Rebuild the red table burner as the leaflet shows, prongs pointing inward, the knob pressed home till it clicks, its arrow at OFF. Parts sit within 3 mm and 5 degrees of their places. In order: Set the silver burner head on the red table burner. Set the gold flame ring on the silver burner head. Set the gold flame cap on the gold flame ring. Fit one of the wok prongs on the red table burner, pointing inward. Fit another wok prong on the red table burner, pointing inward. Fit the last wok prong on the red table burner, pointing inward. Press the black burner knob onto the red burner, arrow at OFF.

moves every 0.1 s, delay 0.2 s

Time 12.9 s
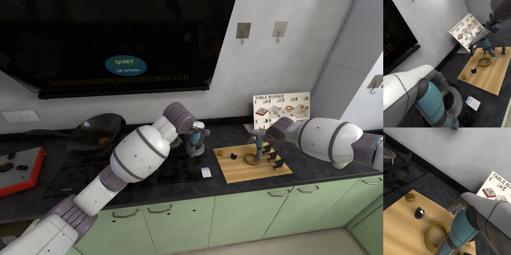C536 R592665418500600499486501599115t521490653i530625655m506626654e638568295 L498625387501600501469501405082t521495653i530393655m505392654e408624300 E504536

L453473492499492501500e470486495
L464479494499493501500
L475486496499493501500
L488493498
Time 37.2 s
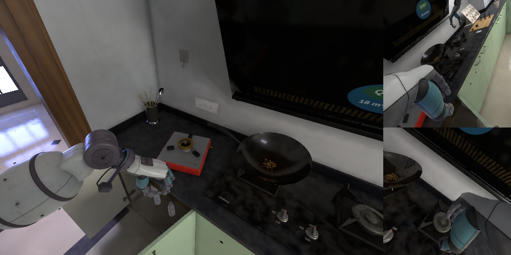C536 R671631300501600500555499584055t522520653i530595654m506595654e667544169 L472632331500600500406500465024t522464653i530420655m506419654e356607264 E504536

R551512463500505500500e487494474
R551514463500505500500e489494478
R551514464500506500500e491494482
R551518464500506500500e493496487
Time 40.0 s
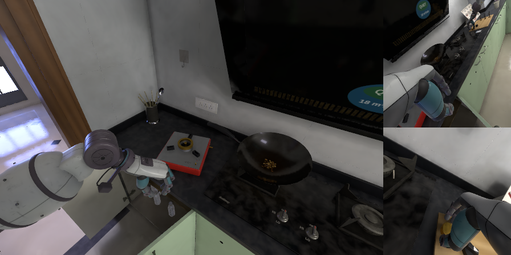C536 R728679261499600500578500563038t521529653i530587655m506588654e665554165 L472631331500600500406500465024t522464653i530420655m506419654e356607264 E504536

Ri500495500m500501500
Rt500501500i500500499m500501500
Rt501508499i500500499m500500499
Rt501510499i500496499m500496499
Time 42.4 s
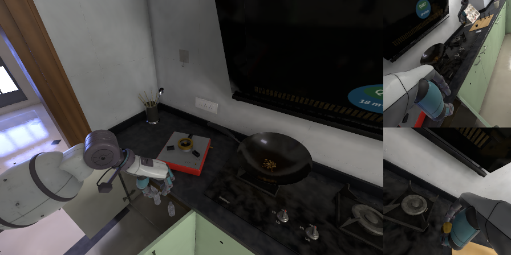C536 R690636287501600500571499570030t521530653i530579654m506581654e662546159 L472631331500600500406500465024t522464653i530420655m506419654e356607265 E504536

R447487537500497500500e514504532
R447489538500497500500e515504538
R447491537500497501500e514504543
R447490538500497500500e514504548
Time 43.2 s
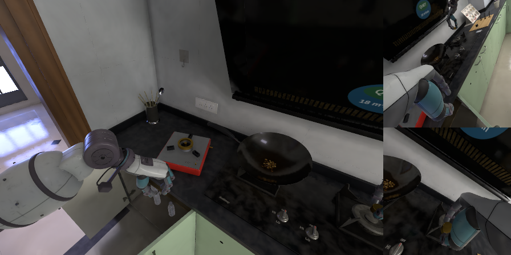C536 R646628318500600500565500576030t521530653i530579654m506581654e673548194 L472632331500600500406499465024t522464653i530420655m506419654e356607265 E504536

R446495538500497500500
R446496538500497500500
R447497538500497500500e494499570
R447497539500497500500
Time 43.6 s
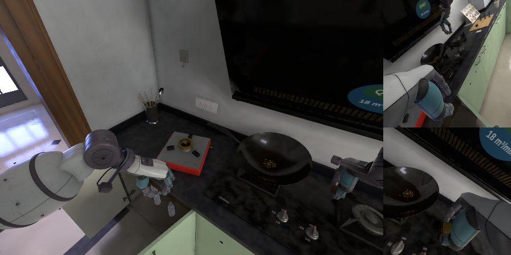C536 R620626336500600500561500579030t521530653i530579654m506581654e674548222 L472632331499600500406499465024t522464653i530420655m506419654e356607264 E504536

R447498539500497500500
R446500538500497500500
R447501538500497500500e476500567
R447501539500497500500e472499566
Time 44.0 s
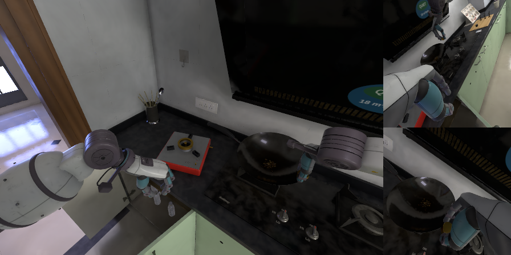C536 R601625350500600500559500581030t521530653i530579654m506581654e668548251 L472631331499600500406499465024t522464653i530420655m506419654e356607264 E504536

R447502539500497500500e469500563
R447505538500497500500e466503559
R448505539501497500500e463504555
R448505539501497500500e460505552
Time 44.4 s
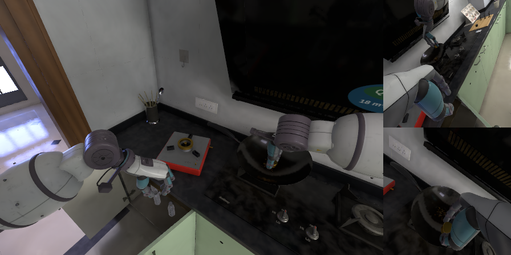C536 R576627368500600499555501584030t521530653i530579654m506581654e655549278 L472631331499600500406499465024t522464653i530420655m506419654e356607264 E504536

R448508539501497500500e458506549
R448508539501497500500
R448510539501497500500
R449511539501497500500
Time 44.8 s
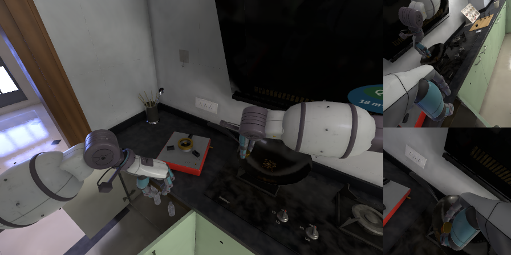C536 R557630383500600499552501586030t521530653i530579654m506581654e637551299 L472632331499600500406499465024t522464653i530420655m506419654e356607265 E504536

R450512540501497500500
R450513540501497500500
R450515539501497501500
R450515539502497501500
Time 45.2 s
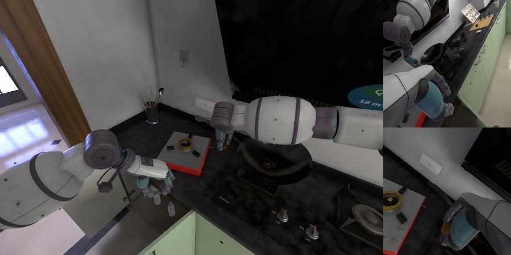C536 R533636402501600498548501588030t521530653i530579654m506581654e616555315 L472632331499600500406499465024t522464653i530420655m506419654e356607265 E504536

R450516539502497500500
R450518539502497500500
R451520539501497500500
R453521538501496500500
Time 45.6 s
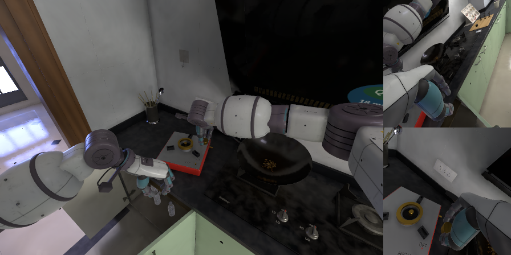C536 R514642416500600498545501590030t521530653i530579654m506581654e592561325 L472632331499600500406499465024t522464653i530420655m506419654e356607265 E504536

R458525534502496500500
R465526528502496500500
R477525519502497500500
R489520511502497501500
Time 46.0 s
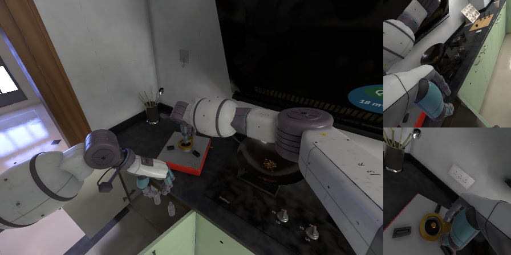C536 R496652430501600498540502592030t521530653i530579654m506581654e567568329 L472632331499600500406499465024t522464653i530420655m506419654e356607264 E504536

R498512505
hold
hold
R502500500501500500500
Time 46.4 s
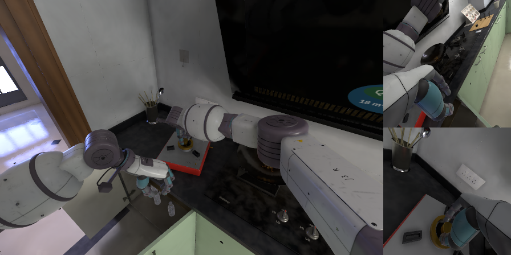C536 R492658433500600499537501593030t521530653i530579654m506581654e561571329 L472632331500600500406500465024t522464653i530420655m506419654e356607264 E504536

hold
hold
R501500502
R502501503
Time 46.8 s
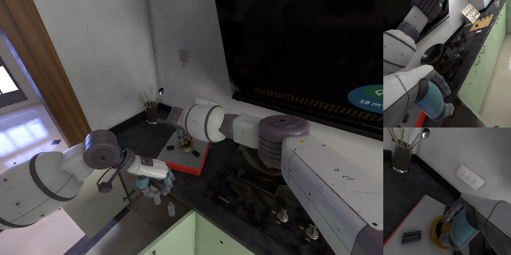C536 R493658433500600500537500593030t521530653i530579654m506581654e562571329 L472632331500600500406500465024t522464653i530420655m506419654e356607264 E504536

R502502503
R501502502499500500500
R500503501
R500504501
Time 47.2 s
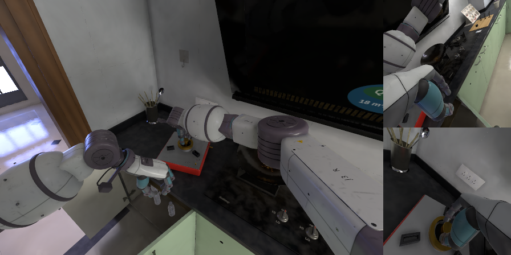C536 R493659434500600499537501593030t521530653i530579654m506581654e561572329 L472632331500600500406500465024t522464653i530420655m506419654e356607264 E504536

R500505500
R501504500
R501504500t502512498i500492498m500496499
R500505500
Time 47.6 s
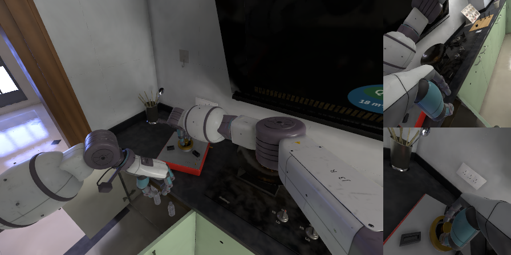C536 R493661434500600499537501593030t521530653i530579654m506581654e560573329 L472632331500600500406500465024t522464653i530420655m506419654e356607264 E504536

R500505500
R500506500
R500500500
hold
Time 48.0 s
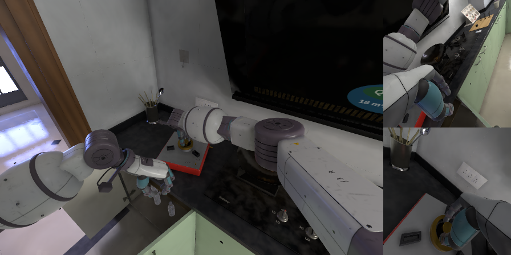C536 R493662435500600499537501593029t522530654i530578654m506580654e559574329 L472632332500600500406500465024t522464653i530420655m506419654e356607265 E504536

hold
hold
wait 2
Rt501511497i500493498m500498499
R500499500t501505499i500497499m500499500
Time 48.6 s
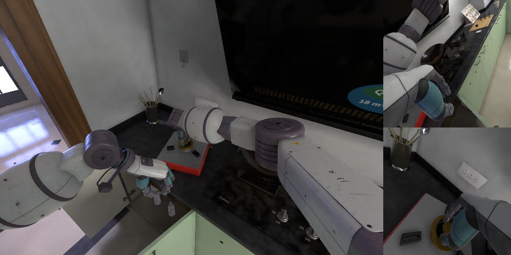C536 R493661434500600499537501593029t522530654i530578655m506580654e559573329 L472632331500600500406500465024t522464653i530420655m506419654e356607264 E504536

Rt500499500i499500500m500501500
R500498500i500501500
R501490500t500499500m500501500
R502480499t500504500i500498500m500499500
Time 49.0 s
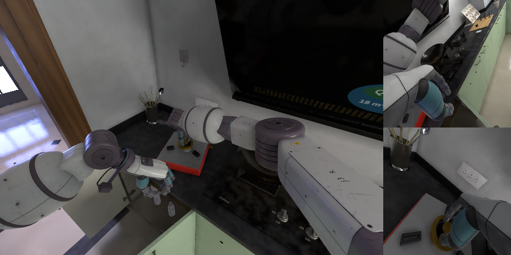C536 R493661434500600499537501593031t521529653i530579655m506580654e560573329 L472632331500600500406500465024t522464653i530420655m506419654e356607264 E504536

R510469494t500509498i500497499m500497499
R520464486t501513498i499494498m500496499
R534466478t500501500i500502500m500501500
R544472471m500501501
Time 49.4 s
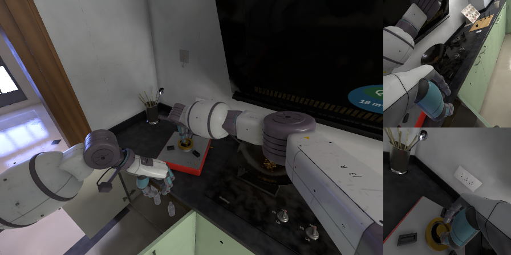C536 R498650432500600500537500593020t522537652i530576654m506578654e569566329 L472632331500600500406500465024t522464653i530420655m506419654e356607264 E504536

R551478467t499497501m500502501
R551480466
R551481466i500501500
R551482466
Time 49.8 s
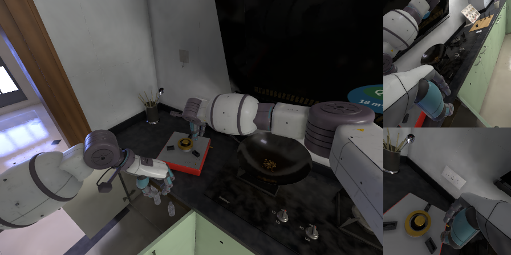C536 R516639419500600500537500593024t521535653i530579654m506580655e595558324 L472632331500600500406500465024t522464653i530420655m506419654e356607264 E504536

R552482466
R552482466499500500500
R552482467
R553483467
